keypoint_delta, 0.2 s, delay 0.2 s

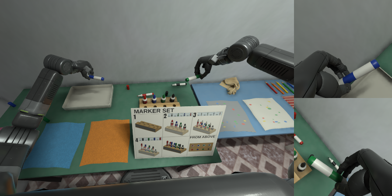R 286 407 477, 0 100 0, -40 0 92, 14, tips 14 29 125, 24 58 125, 6 57 125, -10 43 56, -22 42 51. L -346 456 524, -7 98 18, -12 17 -98, 13, tips 15 -32 125, 25 -59 126, 6 -61 125, -10 -43 56, -22 -42 51. Base. Head -4 52. Camera 680, 0 79 61, 100 0 0

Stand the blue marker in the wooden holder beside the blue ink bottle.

R500500500494500513505500488t501516496i499494498m499490495r500500500l500500500 L538507464492489557496487529t502484495i498510496m500506498r500500500l500500500 B500500500
